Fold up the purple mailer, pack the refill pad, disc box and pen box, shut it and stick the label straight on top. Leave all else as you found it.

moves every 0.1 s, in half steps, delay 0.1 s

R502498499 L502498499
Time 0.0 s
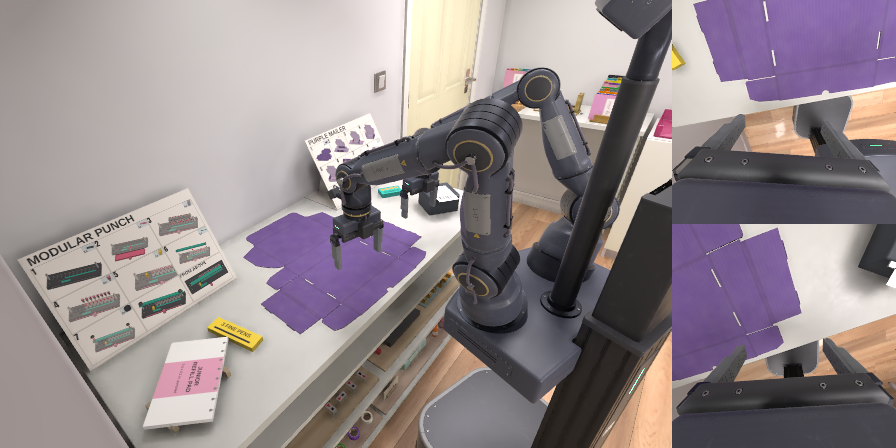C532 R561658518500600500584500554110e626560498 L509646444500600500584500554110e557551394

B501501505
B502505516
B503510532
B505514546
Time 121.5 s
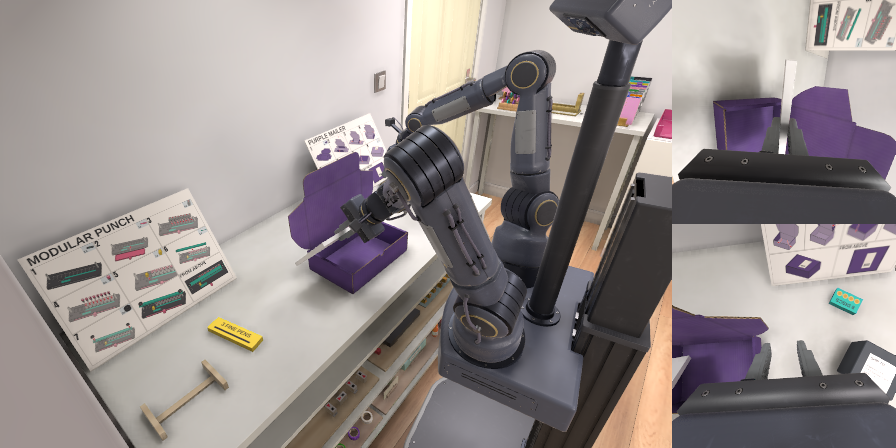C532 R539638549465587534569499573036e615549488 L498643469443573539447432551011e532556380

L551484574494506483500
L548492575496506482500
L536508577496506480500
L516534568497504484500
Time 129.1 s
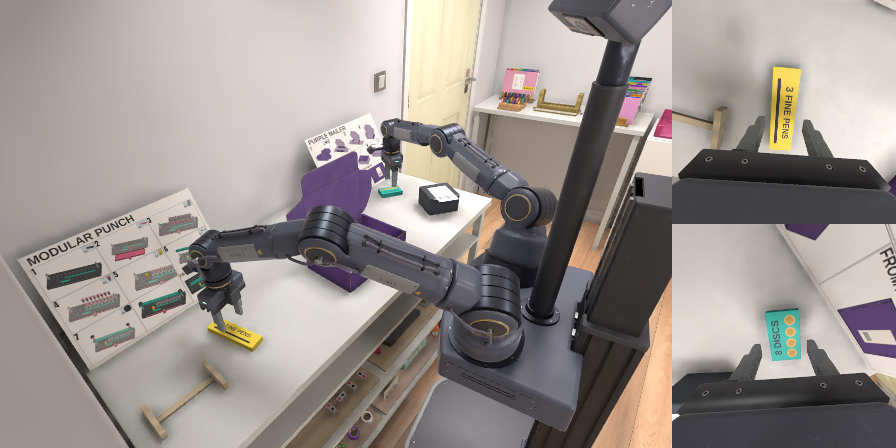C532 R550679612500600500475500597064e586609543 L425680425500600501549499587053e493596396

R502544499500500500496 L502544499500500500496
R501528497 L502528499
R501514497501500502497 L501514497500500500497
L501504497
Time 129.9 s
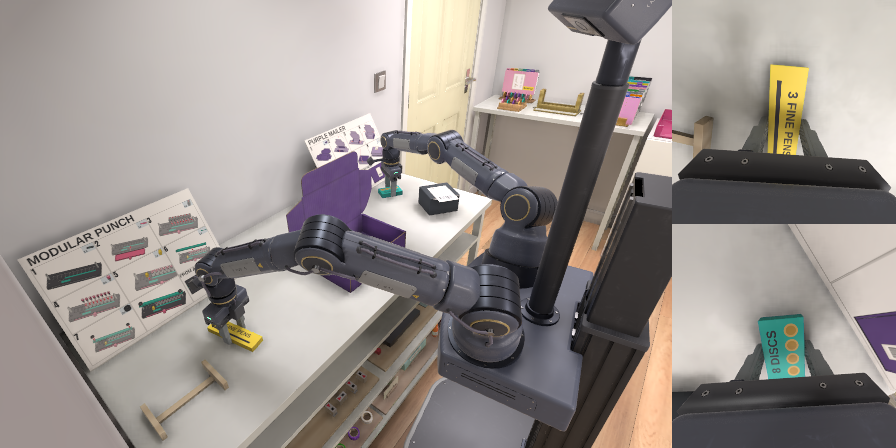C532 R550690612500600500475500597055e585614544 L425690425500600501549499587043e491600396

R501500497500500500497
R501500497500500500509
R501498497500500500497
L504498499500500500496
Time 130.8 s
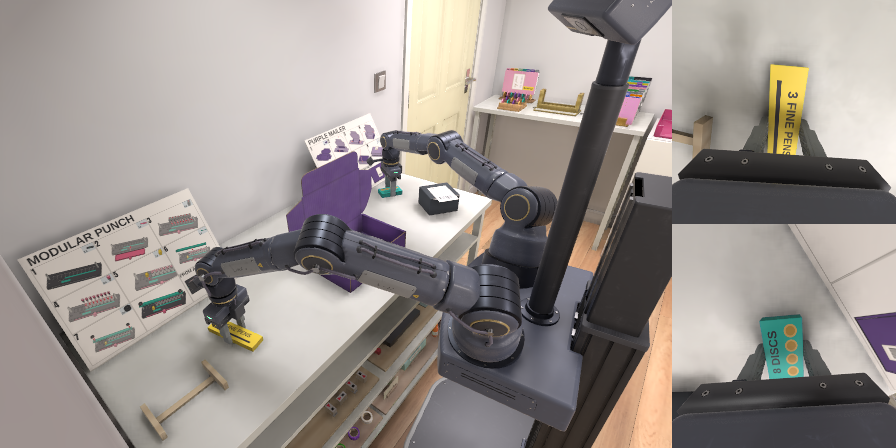C532 R550690612500600499475501597050e585615544 L425690425500600501549499587042e491600396

L502498499500500500509
L502498499500500500509
L502498499500500500509
L501498497500500500509
R503494497 L501494497500500500509
R503466497 L502476499500500500509
R501434497501498502500 L504454501500504500509
R500408494503494503500 L515434508500516500509
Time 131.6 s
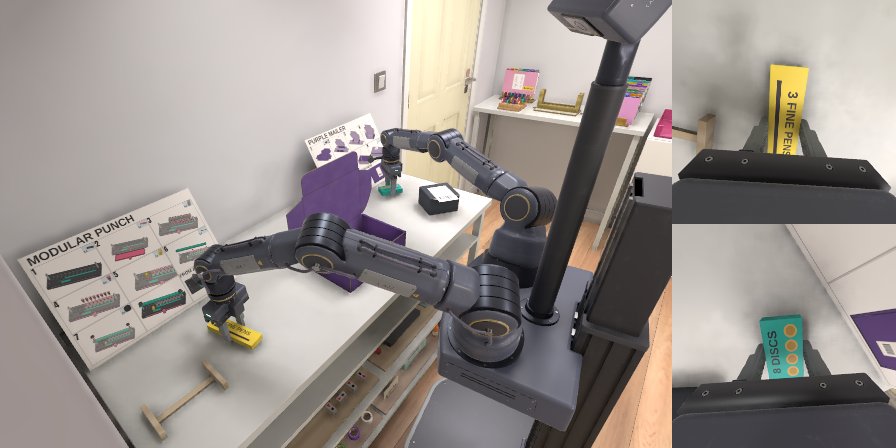C532 R550686612500600500475500597051e585613544 L425687425500600500549500587042e492599396

R499406485504490505500 L530430515500528500509
R492430456504488505500 L547444527500532500509
R486466425503486503500e499400446 L560466535500532500509
R481488403503484501500 L568480541500534500509
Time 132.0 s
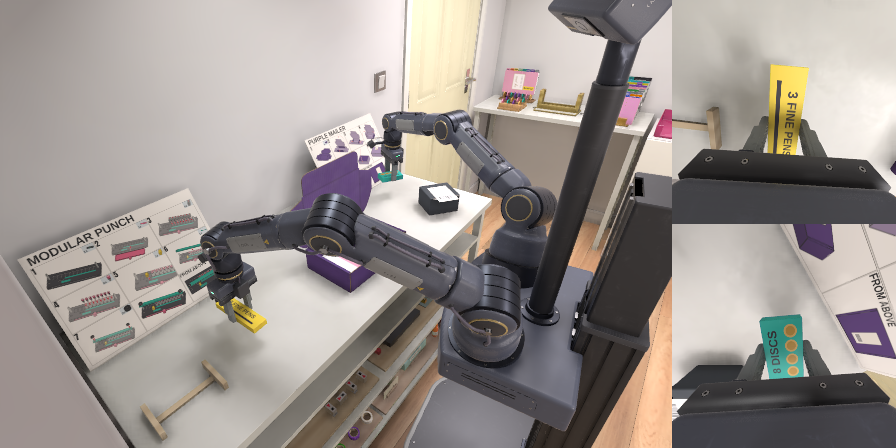C532 R548670606497600502468497595051e588596539 L433675430500600500566500575042e497589395

R480498395500484500500 L573486543500536500509
R485502391499484498500 L576486545502536499509
R491502394499484498500 L576486545502534499509
R495498394499486498500 L575488543500534500509
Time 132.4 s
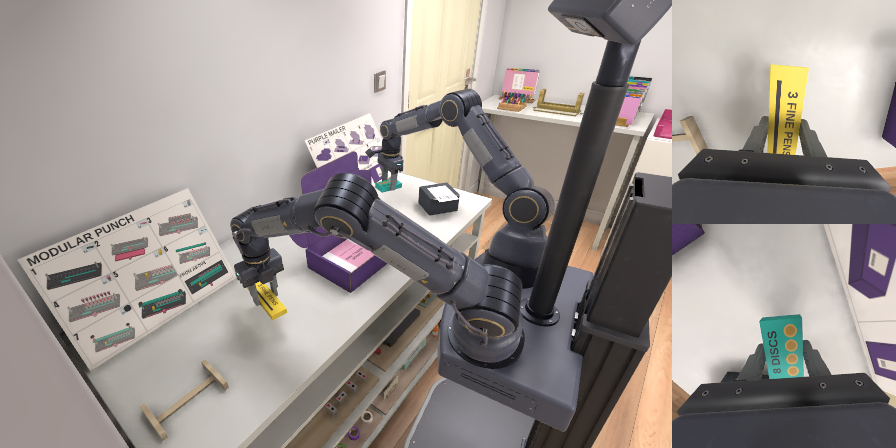C532 R544669584496600503456496590051e588578526 L448672439500600501583500555042e503579395

R500498391499486498500 L576488545500536500509
R502496390499484498500 L576486547499536498509
R503492392497484499500 L576486545499534498509e515484506
R498492391497486499500 L578488544500536500509
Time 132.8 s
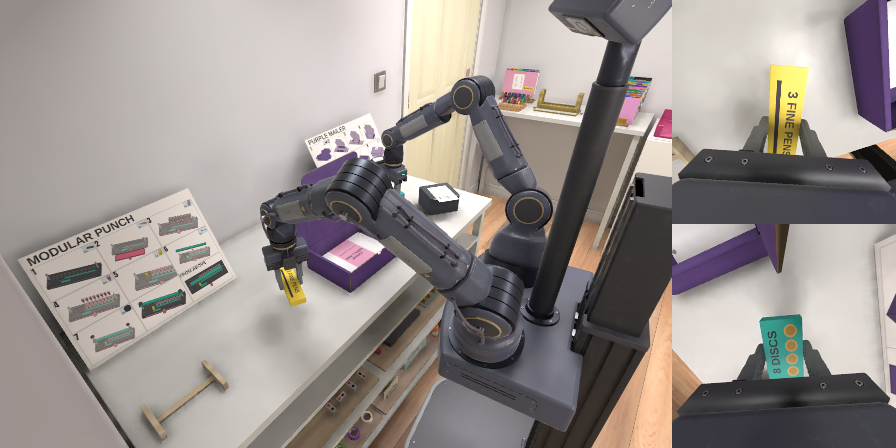C532 R544669560497600502446496584051e592567516 L464669449501600500595499531042e509573396

R491492394499486498500 L575488543500536500509
R477492396499486498500 L571488542500536500509
R463492400497486497500 L566488540500534500509
R452492404497486497500e473496463 L555490533502534499500
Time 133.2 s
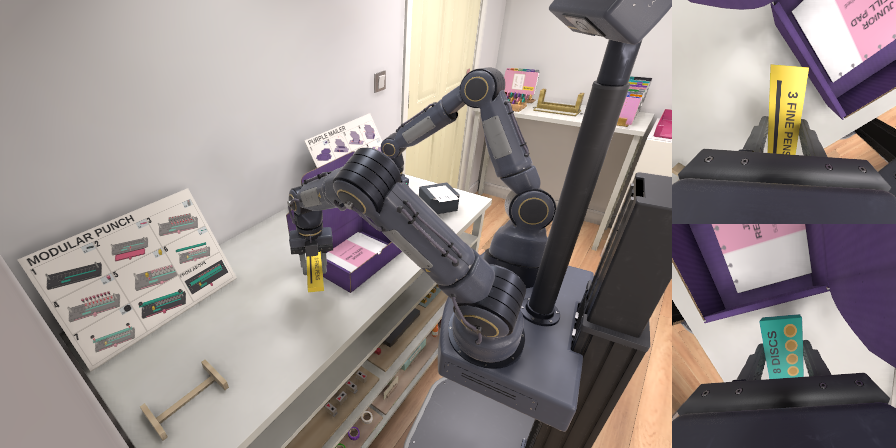C532 R540667538498600502438498578051e595560506 L480667459500600500600500504042e512570398

R444492407497484499500e465502463 L542492524501534497509
R440494412499486498500 L523494512500524500500
R437498415499486498500 L510496505500510500500
R443524443
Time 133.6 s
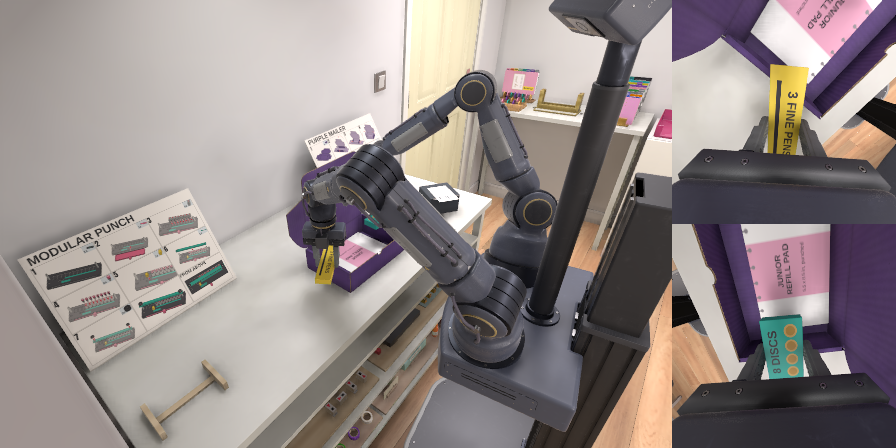C532 R527666518500600501429500571051e588560498 L487666463501600500599499484042e514569400

R449558472498496501500 L501500497500500500509
R465576497 L502500499500500500509
R482574508 L502498499500500500509
R494556508 L502496499500500500509
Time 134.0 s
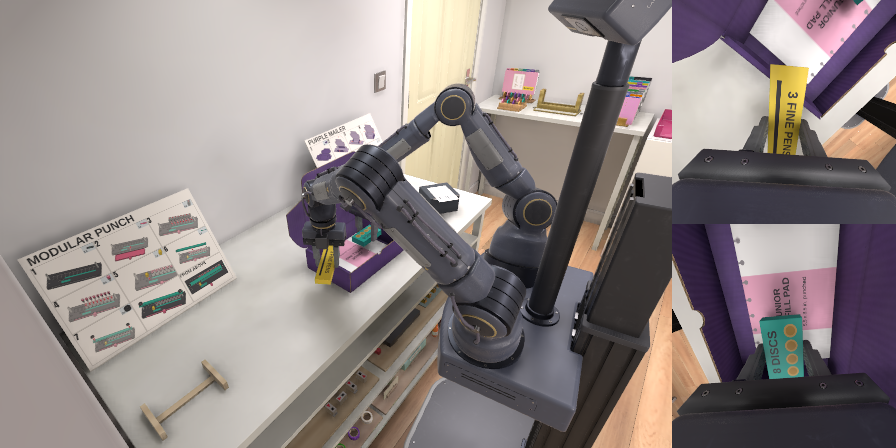C532 R518679513501600500427501569051e575567497 L487666463501600500599499484042e514569400

R501538504501500502516
R502522499
hold
hold
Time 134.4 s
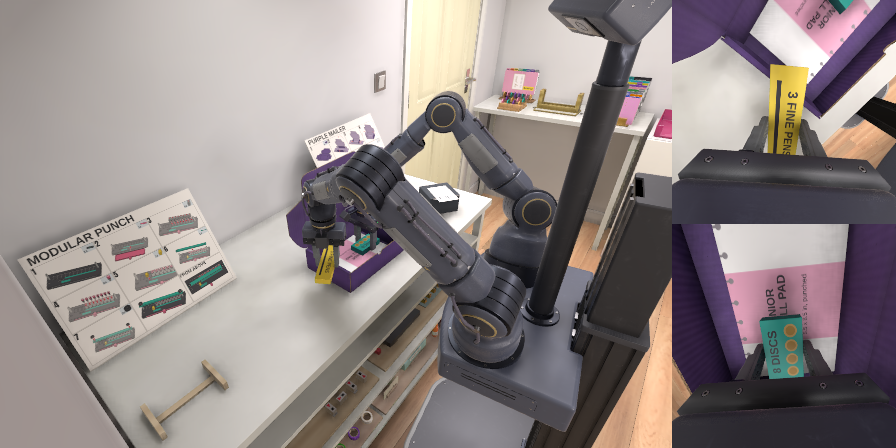C532 R517687513500600500427500569060e571572499 L487666463501600500599499484042e514569400

R503496501
R506478498 L497480499499508503500
R508454493 L493460498495520504500
R514428491 L511466507495526504500
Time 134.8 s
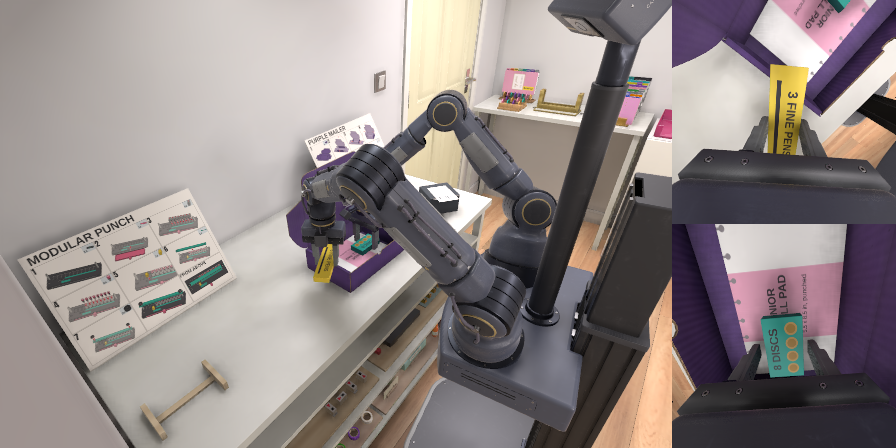C532 R517684513500600500427500569067e571571498 L487663463500600499598500479042e514569399

R519412494499500503500 L538490519497528503500
R529412512497500505500e565456498 L556516530496528501500
R543424534497500505500e566464508 L560532535498526501500
R551436553497500505500 L560534541500526500500
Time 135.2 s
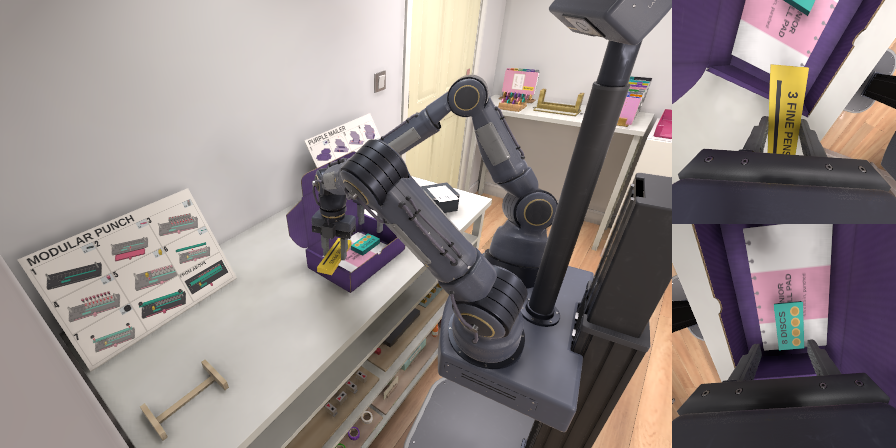C532 R522666514497600499427499569067e583562497 L495663468498600496591500460042e516568402

R554450562497500505500 L558524548500526500500
R557454566 L554512556501526497500
R557454566499500503500 L548500562503526495500
R555456564497500505500 L542502564505524496500
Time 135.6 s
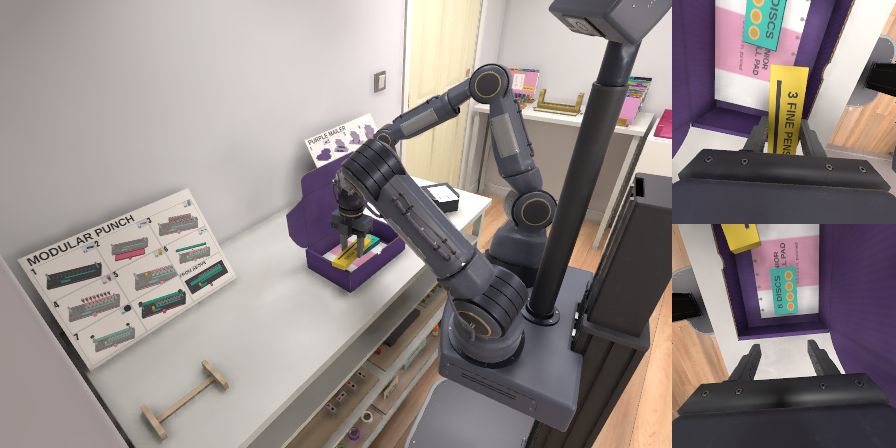C532 R534655528494600497427498569067e598557501 L506667479499600497582499442042e516571411

R548460558497500505500 L538514559505524496500
R541466548499500504500 L526538542503516497500
R530476534499500504500 L512562517502506499500
R516486518 L503568501
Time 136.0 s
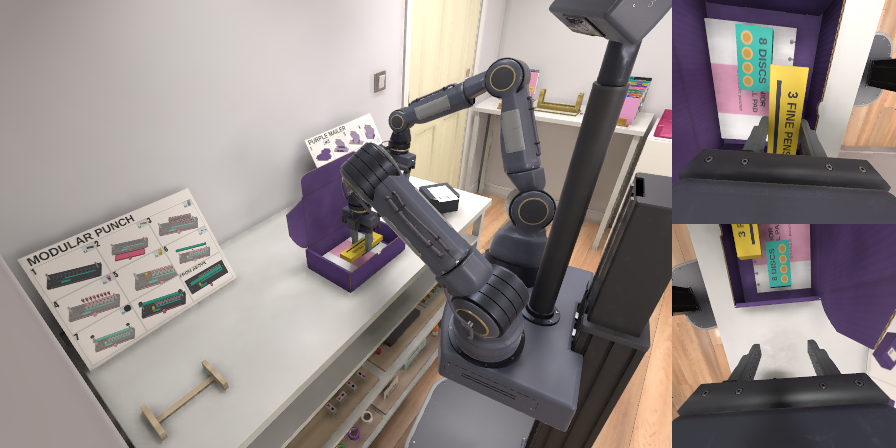C532 R543648539490599496427496569067e609555504 L513671490501600499573499432042e515576421

L501560497
L499544498
R501498497 L501530496500500500512
L501516496
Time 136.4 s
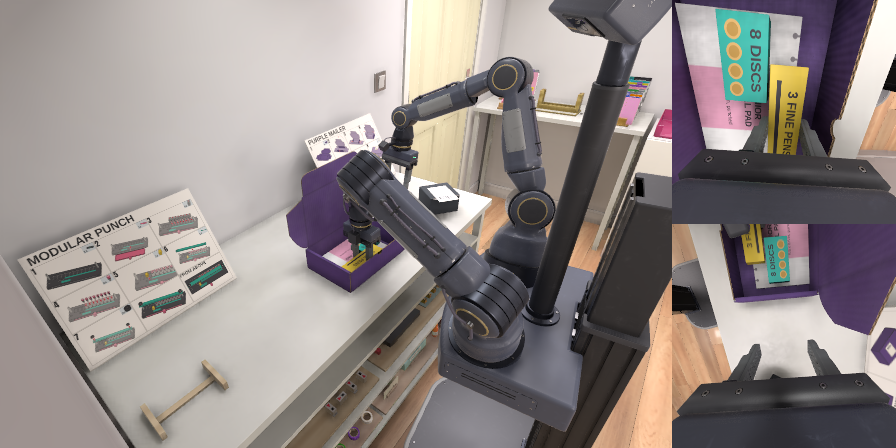C532 R545646542489599495427495569067e611555505 L513685491501600500573499431042e513582426

hold
hold
hold
hold
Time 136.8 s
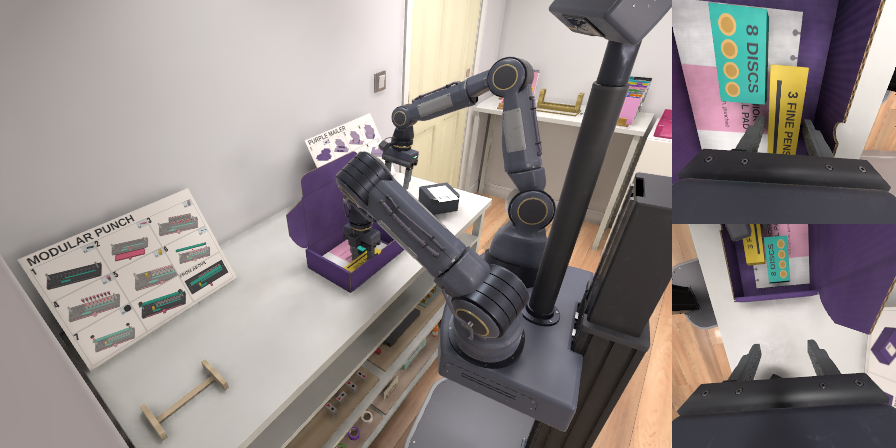C532 R545646542489599495427495569067e611555505 L513687490501600500573499431054e513583426

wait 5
L499498498
hold
hold
L501472497
L501442496500498500500
L496416493502494499500
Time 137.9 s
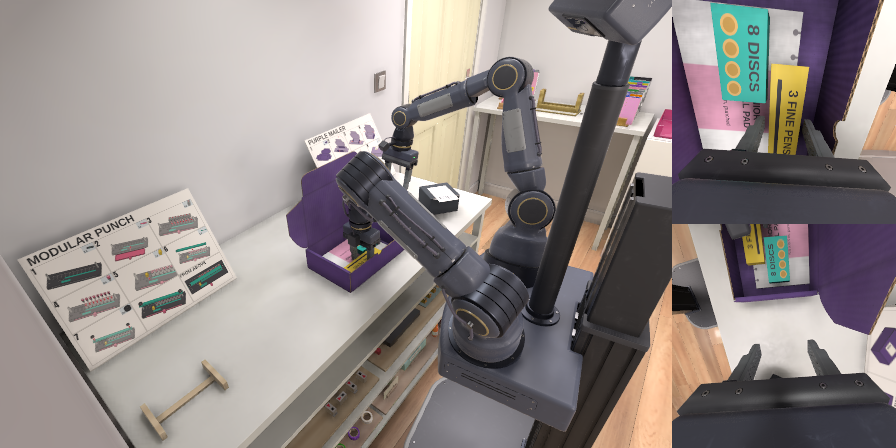C532 R545646542490599495427495569067e611555505 L513685490501600500573499431054e513582425

L486406483504490499500e505462450
L467416462504488499500
L447436441504488499497
L435452431504488499496
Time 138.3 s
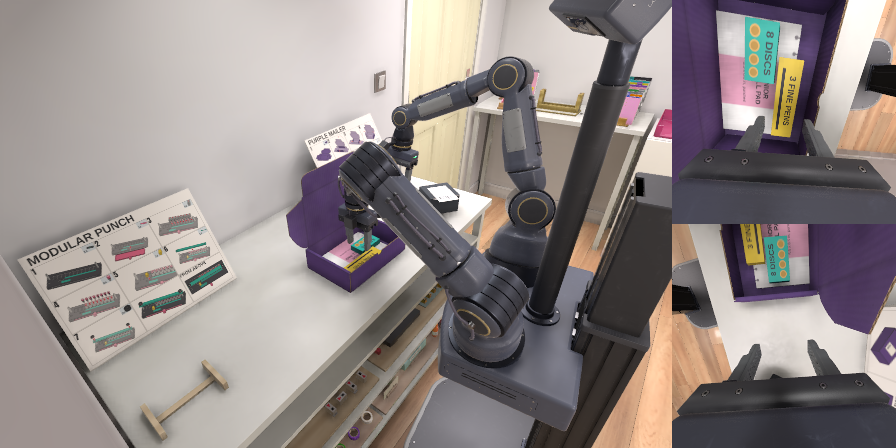C532 R545646542489599495427495569067e611554505 L509666487501600502577500436054e514573415

L430460426504486501500
L431464424504486501500
L432464426504488499500
L432464426504488499500
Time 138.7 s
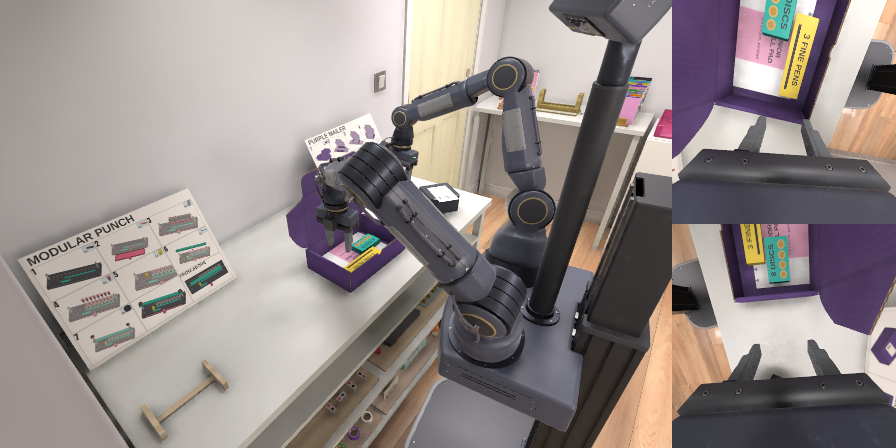C532 R545646542489599495427495569067e611555505 L495657471501600506583502444050e515568399

L432466427504488499500
L435468431504488501500
L439470436504486501500
L452474448504486499500
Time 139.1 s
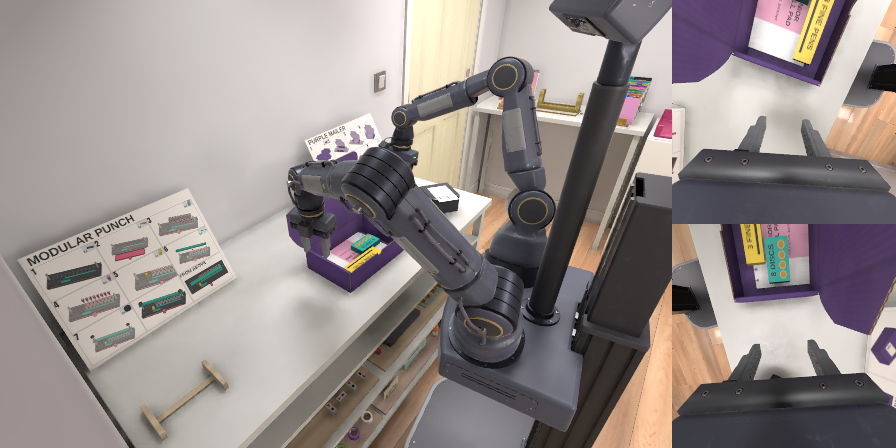C532 R545646542489599495427495569067e611555505 L481651458501600509587503451050e516565386

L467482464502488499500
L483490480
L498496494500498500500
L502498499
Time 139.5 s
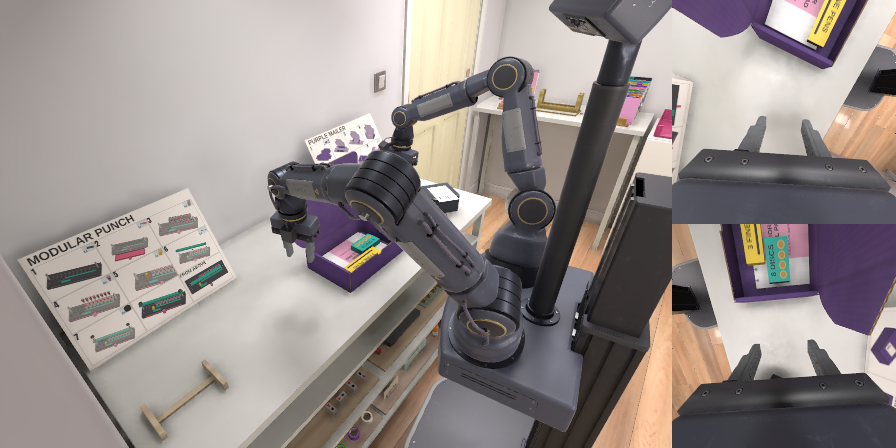C532 R545646541489599496427495569067e611555505 L471646448501599511591504459050e517565382

hold
B500501499
B499506490
B497517475
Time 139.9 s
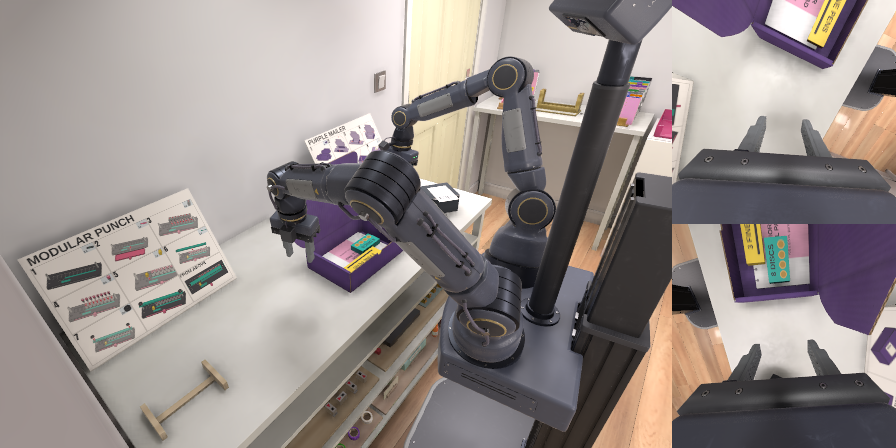C532 R545646542489599496428495569067e611555505 L471646448501599511591504459050e517565382

B495528458
B494537445
B493542437
B493544435
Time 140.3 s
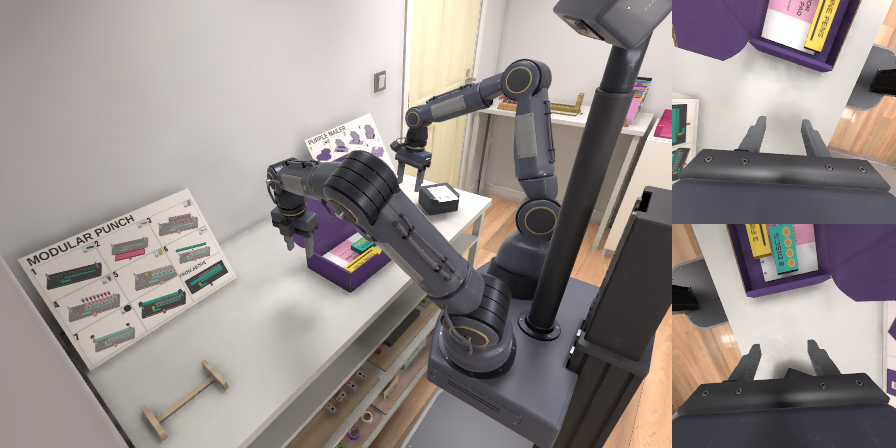C532 R557646537489599497438495578067e616554494 L471646454502599511585504447050e509565382

B494541438
B495535447
B496525463
B497514479
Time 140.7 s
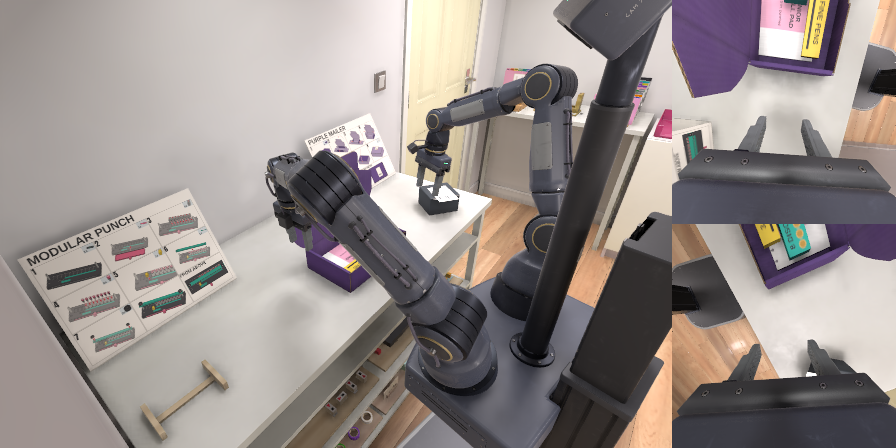C532 R570646529489599499452495588067e621555476 L471646462505599510574504433050e495565386

hold
hold
hold
hold
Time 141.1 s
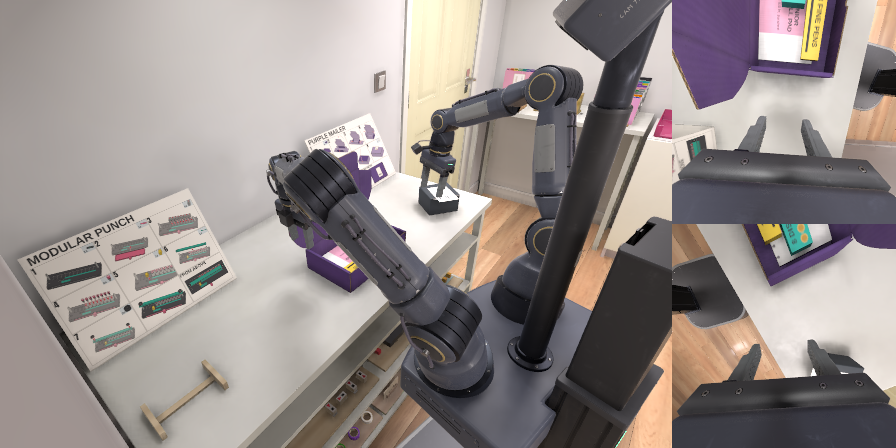C532 R572646528489599499454495589067e622555472 L472646464505599510573504431050e493565387

hold
R480498509500494500497 L472496530
R456498521500488500496 L442494561
R435502534500486500500 L436496567501500502500
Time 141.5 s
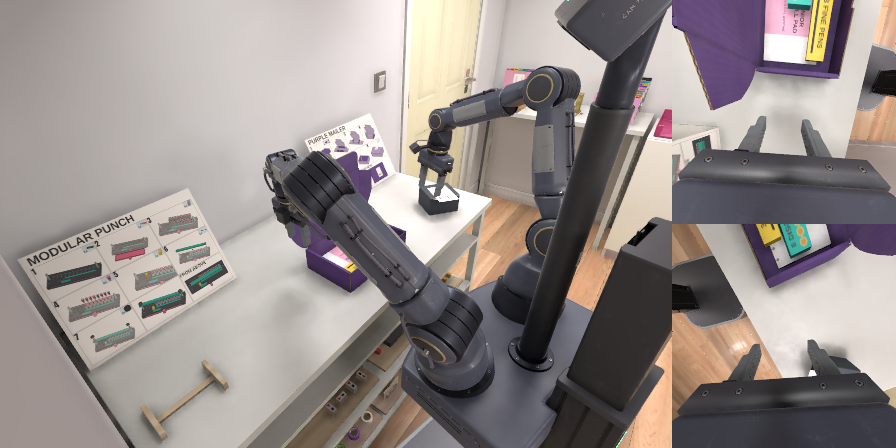C532 R569646530489599499452495587067e620555473 L467645468505599510573504432050e491566389

R424500537500484500500 L446494553
R420498539500484500500 L472494530
R419498541501486502497
R420496545501486502500
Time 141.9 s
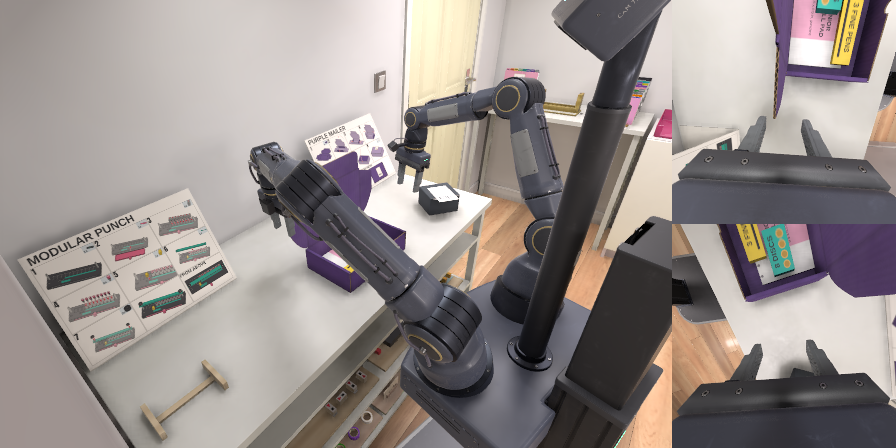C532 R552646538489599497442496581059e608561481 L458645478504599510573504432050e487575401

R426494550503486501497
R433494553503484501500
R441494551500484500497
R455496542500486500500
